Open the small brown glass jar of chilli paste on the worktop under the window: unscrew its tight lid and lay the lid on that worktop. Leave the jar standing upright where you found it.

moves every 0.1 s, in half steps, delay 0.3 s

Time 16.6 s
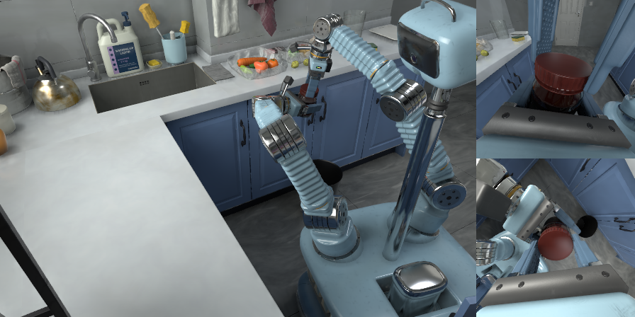C537 R554643542483598511511490599063e613628488 L559657548582522553550519415073e521624439

R504496498510444493500
R503496496513426491500
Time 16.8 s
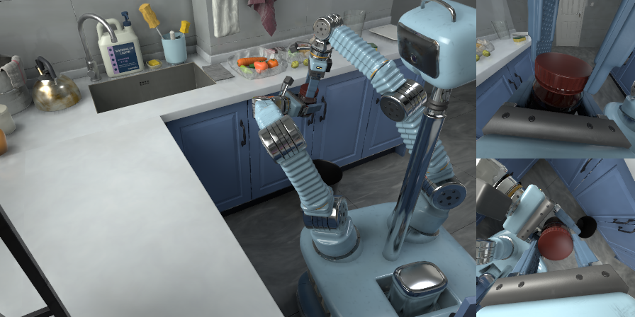C537 R554643542483598512508490599063e614628488 L559657548581522555551519416073e521624439

R502496499515410490500
R502496499517396489500
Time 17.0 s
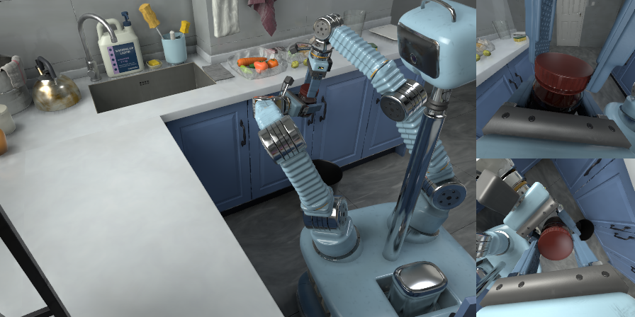C537 R554643542483598512494487599063e614628488 L559657548581522555551519416073e521624438

R502496499518388488500
R503496496520384487500
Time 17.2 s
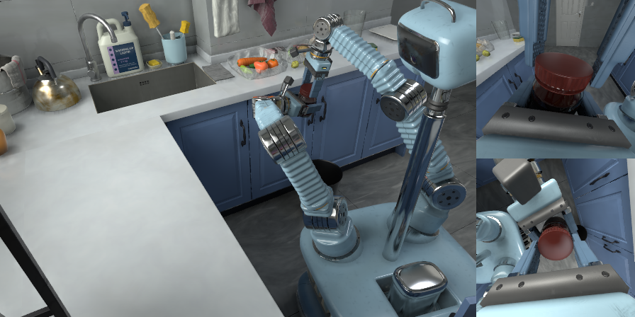C537 R554643542483598512468483593063e614628489 L559657548581522554551519416073e521625439

R503496496520380487500
R502496499520382487500
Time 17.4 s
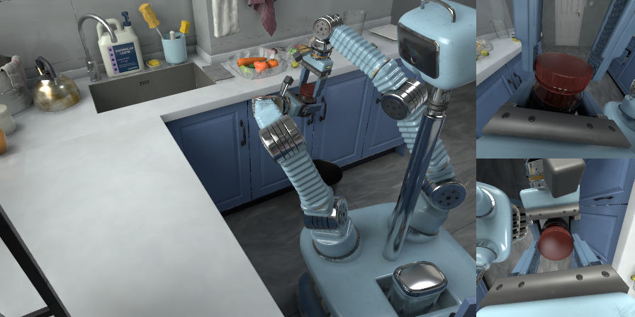C537 R554643542483598511436481575063e615628490 L559657548582522553550519416073e521624439

R502496499520382487500
R501496497520382487500
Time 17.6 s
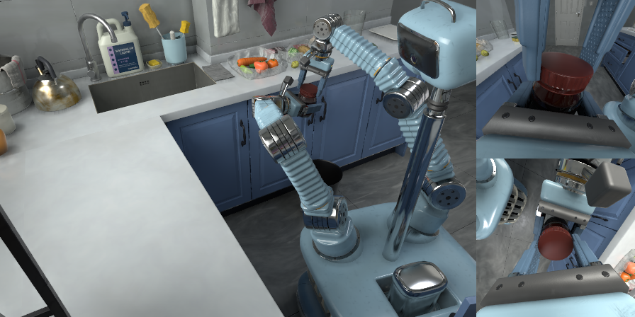C537 R554643542484598512412480542063e616627491 L559657548582522553550519416073e521624439

R503496496520380487500e504498507
R501496497520380487500
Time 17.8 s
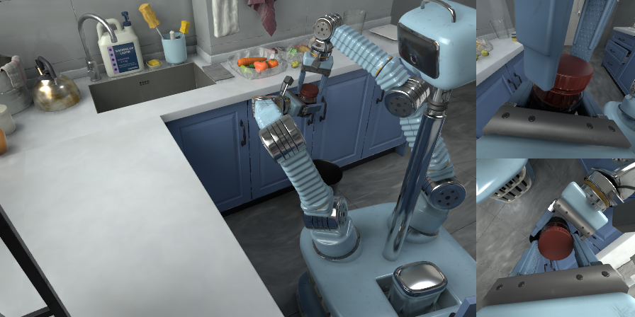C537 R554643542484598512401483503063e617627492 L559657548582522553550519416073e521624439

R501496497518384488500
R502496499518382486500
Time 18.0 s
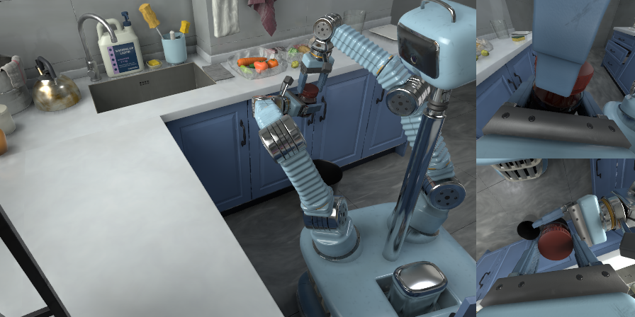C537 R554643542483598512408489462063e618626493 L559657548582522553550519416073e521624439

R502496499518382486500
R501496497520382487500
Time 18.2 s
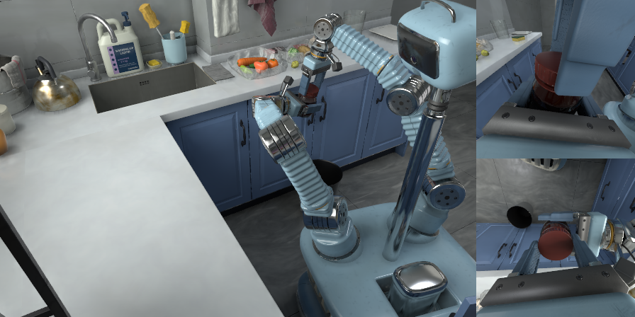C537 R554643542483598512430497429063e619626493 L559657548582522553550519416073e521625439

R503496496520380487500
R503496496520380487500
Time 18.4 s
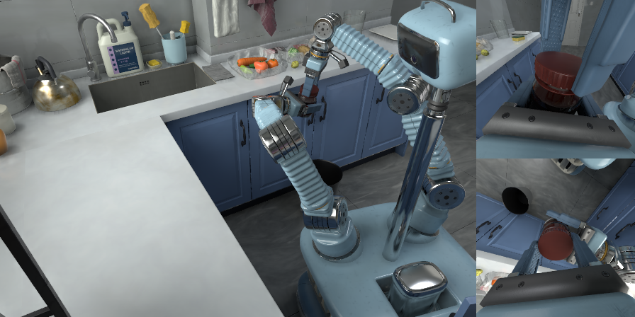C537 R554643542484598512463505407063e619627494 L559657548582522553550518416073e521625439

R501496497518382486500
R501494497518382486500
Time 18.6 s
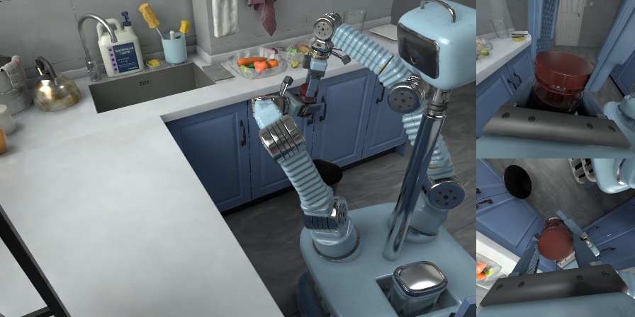C537 R554643542483598512503513401063e620627496 L559657548582522553550518416073e521624439

R503494496519380485500
R503494496520380487500e503500505
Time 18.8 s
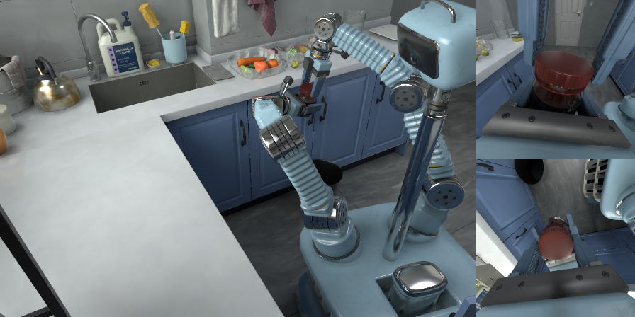C537 R554643542483598512542518411063e621626497 L559657548582522553550519416073e521625439

R504494498518384488500
R504492498517396489500
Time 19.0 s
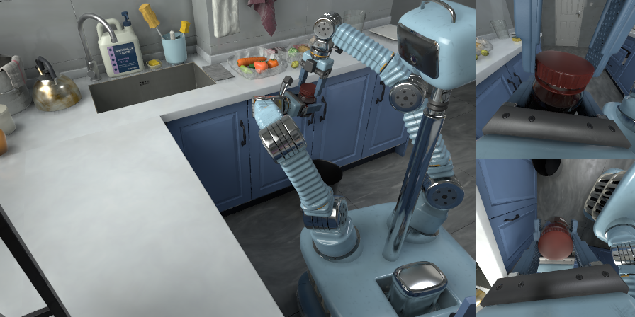C537 R554643542484598512574520436063e621627498 L559656548582522553550518415073e521625439

R504492498515410490500
R504494498511434492500
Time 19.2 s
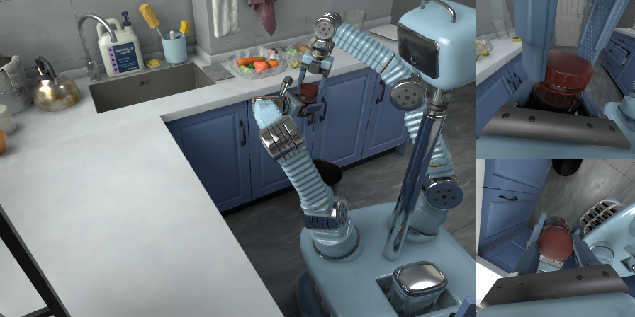C537 R554643542483598512594519472063e622627499 L559656548582522553550518416073e521625439

R504498498508458494500
R504498498504478498500
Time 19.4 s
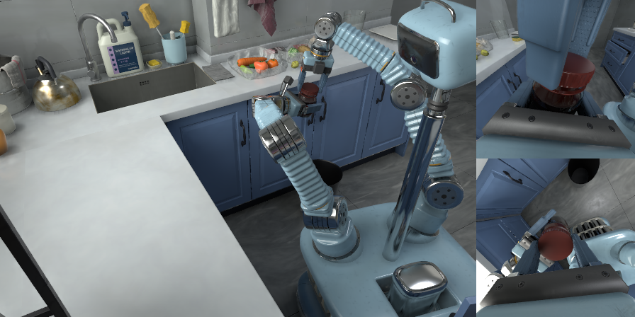C537 R554642542483598511598516508063e622627500 L559657548582522553550519415073e521624439

hold
R502496499
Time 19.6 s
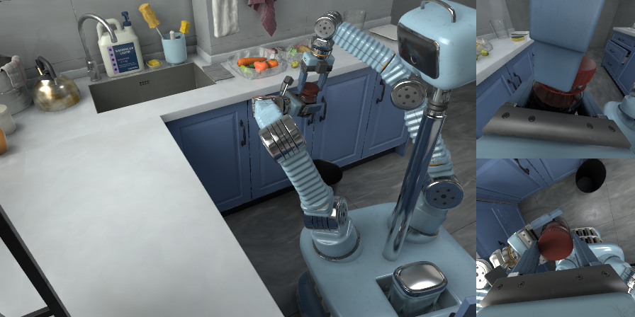C537 R554642542483598512595513528063e622627500 L559657548582522553550519415073e521624439

hold
hold
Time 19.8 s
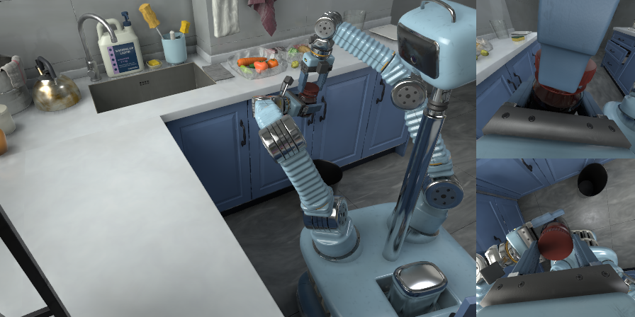C537 R554642542483598511593512534063e623627500 L559657548582522553550519415073e521624439

hold
R502500499
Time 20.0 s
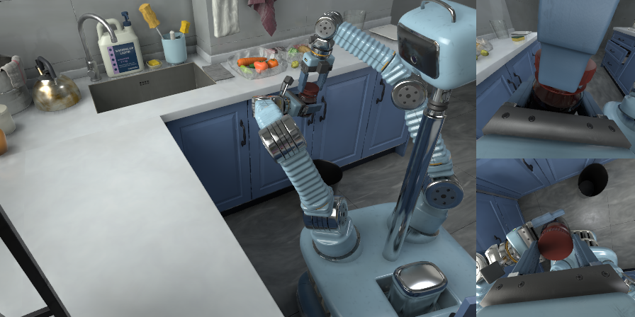C537 R554642542483598511593512534063e623627500 L559657548582522553550519415073e521624439

R502502499500500500519
hold
hold
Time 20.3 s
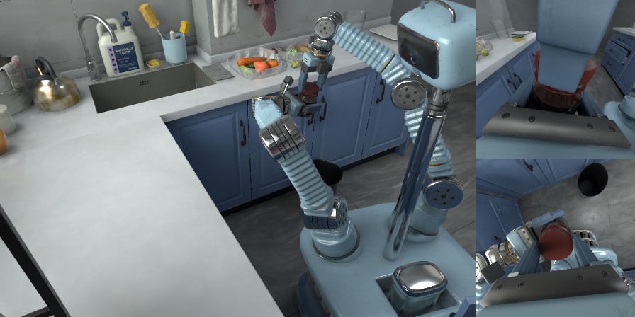C537 R554642542483598511593512534063e622627501 L559657548582522553550519415073e521624439

hold
hold
